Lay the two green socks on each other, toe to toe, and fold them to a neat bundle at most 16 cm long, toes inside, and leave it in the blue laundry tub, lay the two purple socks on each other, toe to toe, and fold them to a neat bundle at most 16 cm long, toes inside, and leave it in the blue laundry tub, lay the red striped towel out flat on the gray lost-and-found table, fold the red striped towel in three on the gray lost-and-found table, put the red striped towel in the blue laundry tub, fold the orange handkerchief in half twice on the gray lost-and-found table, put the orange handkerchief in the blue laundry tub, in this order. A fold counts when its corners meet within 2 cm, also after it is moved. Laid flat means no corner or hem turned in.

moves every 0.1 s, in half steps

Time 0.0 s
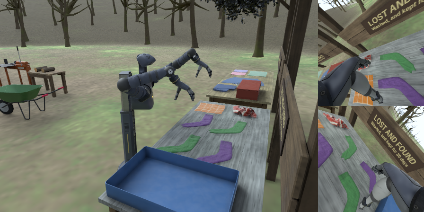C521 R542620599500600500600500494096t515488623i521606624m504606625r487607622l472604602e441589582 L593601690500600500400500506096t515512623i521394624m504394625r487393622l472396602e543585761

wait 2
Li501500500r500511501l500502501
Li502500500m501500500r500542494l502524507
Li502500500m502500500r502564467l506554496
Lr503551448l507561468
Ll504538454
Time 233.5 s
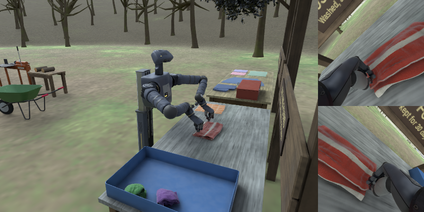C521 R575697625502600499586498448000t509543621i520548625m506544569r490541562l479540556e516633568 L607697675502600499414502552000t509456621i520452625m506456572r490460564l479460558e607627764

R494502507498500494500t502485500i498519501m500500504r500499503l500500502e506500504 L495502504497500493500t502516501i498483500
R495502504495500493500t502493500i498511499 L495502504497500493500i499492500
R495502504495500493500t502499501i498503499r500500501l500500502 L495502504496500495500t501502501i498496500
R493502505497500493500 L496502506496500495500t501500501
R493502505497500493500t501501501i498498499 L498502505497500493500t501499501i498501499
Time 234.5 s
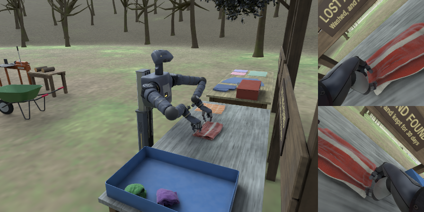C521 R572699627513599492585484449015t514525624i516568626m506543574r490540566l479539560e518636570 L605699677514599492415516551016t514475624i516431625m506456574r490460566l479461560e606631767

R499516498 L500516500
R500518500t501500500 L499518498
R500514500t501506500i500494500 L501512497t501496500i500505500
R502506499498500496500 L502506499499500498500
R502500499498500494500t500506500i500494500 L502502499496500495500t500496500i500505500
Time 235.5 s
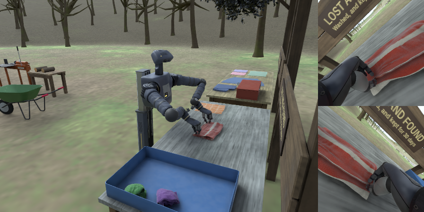C521 R574702626521597488583476450000t515536625i516556626m506543574r490540566l479539560e518639571 L606702677520597488417524550003t515468624i516443626m506456574r490460566l479461560e605635766

R504498498495500493500t500506499i501492498 L503500497495500493500t500496500i501506499
R502500499496500495500t500507500i501492498 L503500497497500493500t500496500i501506499
R502500499498500494500i500497499 L504500498498500494500t500496500i501505499
R504500498498500494500t502516494i502484494m500500499r500500499l500500499 L504500498496500495500t500495500i501505499
R504500498497500497500t505530485i506470485m500500497r500500497l500500497 Lt500494500
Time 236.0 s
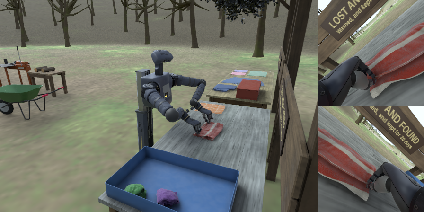C521 R575702626526595485582470451000t514540626i516553626m506543574r490540566l479539559e519640572 L608702676526595484418530549000t516464625i517448626m506456574r490460566l479461560e605636766

R502500499t507540476i509459475l501500497 L503500501499500498500t499493499i500505498
R500498500499500498500m500500497r500500497 L503496501t500495499i500502499
R499490498i508465477m500500497r500500497l501501497 L500490500t501483494i503516494m500500499r500500499l500500499
R497484499t511531482m500500497 L499482498t503469486i506529485m500500497r500500497l500500497
R500480500t510524487i504482486m500500497r500500497l500500498 L500480500t505462478i506537476l501500497
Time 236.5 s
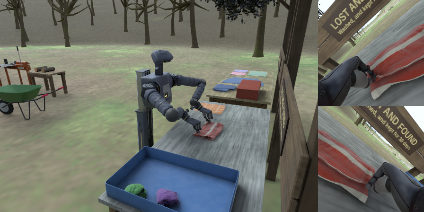C521 R575700626527595484581468451000t509555618i520532617m506545570r490540561l479540555e519640572 L608700676527595484419531549000t514458624i522452625m506456573r490459565l479461558e605635767

R500484500m500500497r500500497l500500498 L498484501i502534477m500500497r500500497
R500492500i504483487m500500497l500500498 Lt510471483m500500497r500500497l501499498
Rm500500497r500501497l500501498 Lt510478488i505519486m500500497l500500498
Rt507488506i497518508r500501498 Li504518486m500500497r500500497l500500498
Ri497518508m500498499r500501502l500500502 Lt508494499i500501500r500500497l500500498
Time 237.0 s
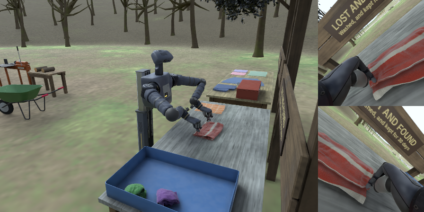C521 R575698626527595484581468451000t508554620i519536620m506547568r490541558l479540552e519639571 L608698676527595484419531549000t509445618i520467618m506454570r490460560l479460555e605635767

Rt507489504i498516506m500497502r500500505l500499504 Lt507499501i499496502m500500497r500499498l500499498
Rt507492503i499511504m500498505r500500506l500499505 Lt507503503i499493504m500501498r499499500l500499500
Rt507493502m500499505r500500505l500499504 Lt507508504i498490504m500502500r499499502l500500502
Rt506493502i500509503l501500503 Lt506510504i498487505m500502503r500500504l500501504
Rm500500502r500500502 Li499488504m500502504r500501505l500501504
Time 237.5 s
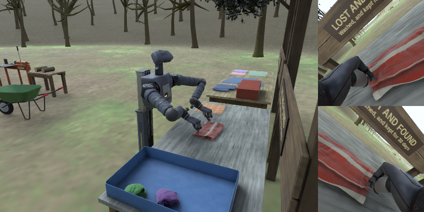C521 R575698626527595484581468451000t508548621i519542622m506544573r490541565l479539558e519639571 L608698676527595484419531549000t508451621i519459622m506456569r490459561l478460555e605635767

Rt505495502i500509503 Lm500501504
Rt505499501i501505502m500500499r500500499l500500499 Lm500500503r500500503l501500502
Rm500500497r500500497l500500498 Lm500500502
Lt506506502i500491503m500500502
Rm500500497r500500497l500501498 Ll500500501
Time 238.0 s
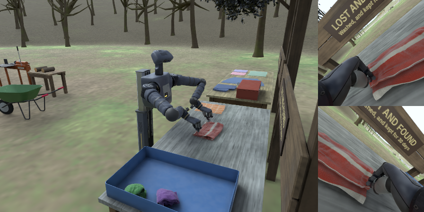C521 R575698626527595484581468451000t509549621i520544623m506544571r490541563l479539557e519639571 L608698676527595484419531549000t508453622i519458623m506457573r490459565l479461559e605635767

R500500500501500502500t503496501i501505502 Lt505507503i500490504
R502498499502500504500t503489502i501511504m500500501r500500501l500500501 L500500500502500504500t505512503i500485504
R503498501504500505500t503480503i500520505m500500504 L500498500505500507500t504519503i499478504
R503498501505500507500t502477502i499524504m500500505r500499503 L502498499505500507500t504521501i499475503
R503500501506500508500t501484501i498517501r499500502l500500502 L500500500505500507500t502513500i499485500
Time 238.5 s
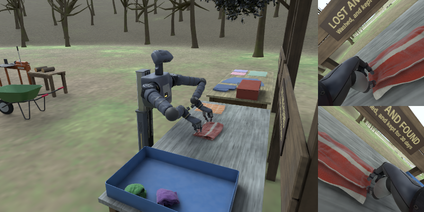C521 R575698626523596487583474450010t511529623i520564628m506544574r491540564l479540557e519638571 L608698676523597487417526550011t512472624i518434627m506457574r490459566l479461560e605633767

R503500501506500508500t501493500i498508499r499500502 L500500500506500508500i498494499
R502498499504500509500t502498501r500500502e500486496 L499498498504500509500t501502500
R502498499504500509500i498500499e504484498 L499498498504500509500
R504500500506500508500l501499501 L500500500506500508500t501500500
R504500500506500508500t501501500i498499499 L500500500506500508500
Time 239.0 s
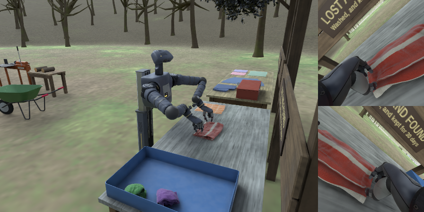C521 R576698626514599492585483449017t513524624i517569626m506544575r490540566l479539559e519635570 L607698676514599491416517551016t514475624i517431626m506457574r490459566l479461560e606631766

R503500501506500508500t501501500i499499499 L500498500506500508500i499500500
R502500499505500507500t501501500 L500498500505500507500
R500500500502500506500t502501501i499500500 L500500500502500506500t501499501i499500500
hold
Rt501500500
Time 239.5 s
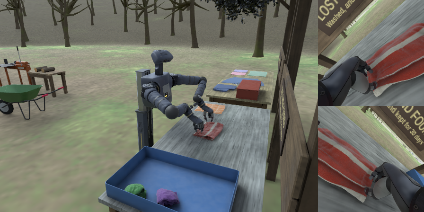C521 R576698626509599494585489449015t515526625i516568626m506544575r490540566l479539560e519634570 L607698676510599494415511551015t515474625i516431626m506457574r490459566l479461560e606630766

hold
hold
R502506499 L500506500
R504514498 L502514499e502498490
R504520498501500502500 L504520498503500501500e503502492
R502522499 L504520498e500510496
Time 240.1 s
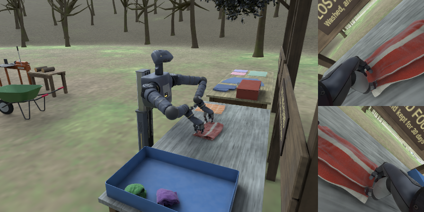C521 R577700626509599494585489449015t515525624i515568626m506544575r490540566l479539560e519635570 L608700676509599495415511552015t515474625i516431626m506457574r490459566l479461560e607630765

R502520499 L502520499e499512498
R503516501 L502516499e500508500
L502510499i499501500e501502497
R500502500
hold
hold
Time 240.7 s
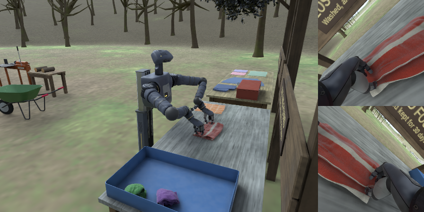C521 R577704626509599494585490449015t515525624i515568626m506544575r490540566l479539560e519637571 L608704676509599495415510552015t515474625i515432626m506457574r490459566l479461560e607632764

R502502499t500504500i500495499 L503500501t500495500i500506500
R504502498i500494500 L504500498t500494500i500507500
R504500498499500498500t500504500 L504500498497500499500t500494500i500507500
R506500498t500504500i500495500 L504500498t500494499i501508499
R505500496499500498500t500504500i500494500 L504500498499500498500t500494499i501508499
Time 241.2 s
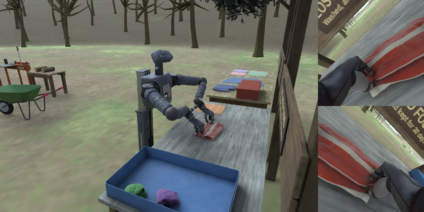C521 R578704626510599494585489449008t515529624i515562626m506544575r490540566l479539560e519637571 L609703675510599494415511551005t515468625i515440626m506457574r490459566l479461560e607632764

R505500496t500504500i501494500 L505500496t500494499i501508499
R504500498499500498500t500505500i501494500 L505502496499500498500i501506500
R506500498t500505500i501493500 L505500496t501496500i501505500
R504500498499500498500t500506499i501493499 L503500497499500498500t500496500i501505499
R503500497t500506499i501492498 L503500497t500495500i501506499
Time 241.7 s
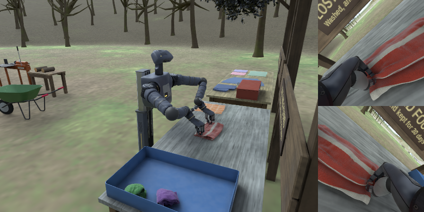C521 R579703625511599493585487449000t515534625i517554626m506544575r490540566l479539560e519637571 L610703674511599494415513551000t515464625i517446626m506457574r490459566l479461560e607632764

R503502497499500498500t500506500i501492498 L506500498499500498500t500494500
R506502498i501495499 L506500498i501506498
R504500498499500498500t500506500 Lt500490497i501509497
R500498500t500511497i501490497m500500499r500500499 L500500500t502475490i504524489m500500498r500500498l500500498
R498490501t502526490i504475489m500500497r500500497l500500498 L498490501t505463481i508537479m500500497r500500497
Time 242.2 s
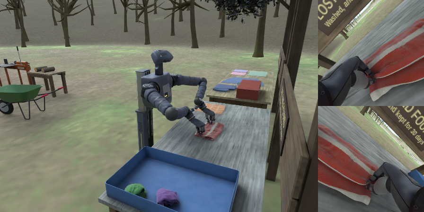C521 R580703625513599493585485449000t515536626i517553626m506544574r490540566l479539560e519637571 L611703674512599493415514551000t515463625i516446626m506457574r490459565l479461559e607632764

R498480501t504538480i507463478 L498480501t506459477i509541475l501500497
R496474502t505541477i509461475m500500497r500500497l501500497 L496474502m500500497r500500497
R496476502m500500497r500500497e503482497 L497474503m500500497r500500497l501499498
R498484501m500500497r500500497l501501497 L499484503m500500497l501499498
Rm500500497r500500497 Lm501500497r500500497l500500498
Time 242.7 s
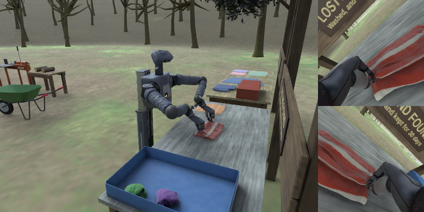C521 R579698625513599493585485449000t516538625i517552626m506544569r491540561l480539555e519634570 L610698675512599493415514551000t515462625i516447626m506457569r490459561l479460555e607630765

Rm500500497r500500497l500500498 Lm501500497l500500498
Rm500500497r500500497l500500498 Lm500500497r500499497l500500498
Rm500500497l500500498 Lm500500497l500499498
R494500502m501500497r499501498l500501498 L494500502r500499498l500499498
R492500506 L489500505m500499498r499499498
R485502511m500501498l500501499 L484502509l500499499
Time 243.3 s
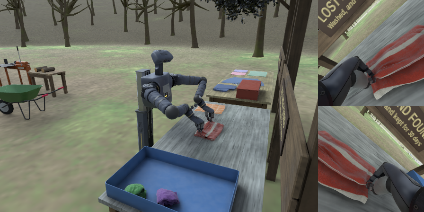C521 R578698625513599493585485449000t515538625i517552626m507544564r490540557l479540552e519634570 L609698675512599493415514551000t515462625i516447626m507456564r490458557l478459552e607630765

R480502515r500501499l500501499 L481502510m500499499r499499499
R480504515502500504500 L479504511501500502500m500499499e499500503
R483508512502500506500r500502499l500501499 L482506510502500506500e500496500
R488510507503500507500 L488508507503500507500r500499500
R493508505506500508500i509460475 L493508503506500508500
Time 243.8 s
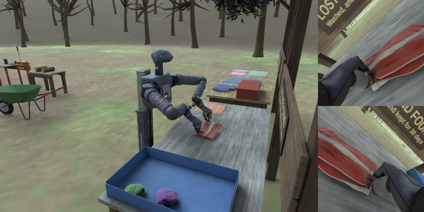C521 R574700629509599494585489449000t516538625i517552626m506545563r490542556l478542551e519636571 L604699678509599495415510551000t515462625i516447626m506455563r490457556l478458551e606630766

R497504503 L496506502
R498500501501500502500
R500500500 L498500501
hold
R500500500
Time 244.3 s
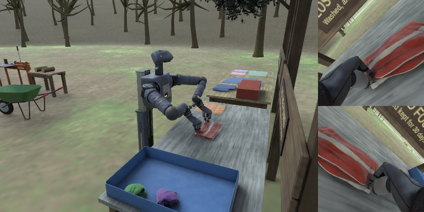C521 R573700629507600496585492449000t516538625i517552626m506545563r490542556l478542551e519636571 L604700678507600496415508552000t515462625i516447626m507455563r490457556l478458551e606630766

hold
R496500502 L498502501
R493502503 L496502502
R493502505 L495502504
R493502505t505540478i509461475r500501500 L495502504
Rt503529485i506472484m500499502r500500502l500499501 L494502502t504470485i506529484m500501503r500501502l500501501
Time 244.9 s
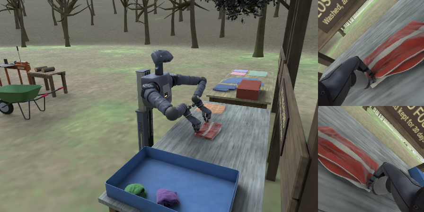C521 R572700630507600496585492449000t516538625i517552626m506545563r490543556l478542551e519637571 L603701679507600496415507552000t515462625i516447626m506455563r490457556l478458551e606631766

R496500502t501508496i501496497m500500506r500499503l501499503 L496500502t501492496i501506496m500502507r500502506l501503503
R494500502t499492499i498514501m500499510r500498508l501498507 L496498502t500508499i499488500m500501507r500502505l501502507
R494500502t499490500i498514500m500499509r500499505l500499505 L496498502t500510499i499487499m500500506r500502507
R495500504t500488500i499514499l500499502 L494500502t500512500i498487499m500499504r500501505l500500504
Rt500494500i499505499m500500502r500500502l500500502 L495500504t500506501i499494500m500500502r500501503
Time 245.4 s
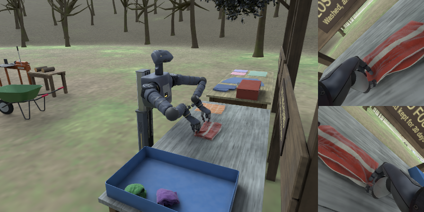C521 R571701631507600496585492449010t515529624i515565625m506543574r490541563l478540557e519638571 L602701679507600496415508552010t515471624i515435625m507456571r490460564l479461558e606631766

R496500502t500499500i500501500 L497500503t500501501i500499501m500500502r500500502l500500501
R494500502r500500502 L496500502
R494500502r500500502l501500501 L494500502m500500502
R496498502t500495500i500504500r500499501e503496501 Lt500503500i500497500
R498494501t500486500i500513500r500499501e504490498 L498494501t500512500i500488500
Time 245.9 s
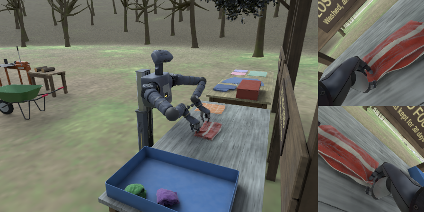C521 R570701631507600496585492449012t515528624i515566625m506543574r490541565l479540559e519638571 L601701680507600496415508552012t515472625i515434626m507456574r490460566l478461559e606631767

R500486500 L498486501t500513500i500487500
R501480497 L502478499
R503476492499500498500 L506476499499500498500
R509478485498500496500 L508480499498498494500
R514484481498498494500 L512482497496498495500
